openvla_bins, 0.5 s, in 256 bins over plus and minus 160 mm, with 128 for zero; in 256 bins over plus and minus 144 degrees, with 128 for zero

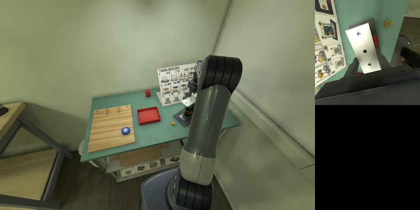R 243 -45 797, 0 70 72, 58 59 -57, 55. Base. Head -16 46. Camera 1543, 0 -69 -72

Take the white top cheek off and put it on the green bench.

88 142 99 128 130 130 105 128 128 128 128 128
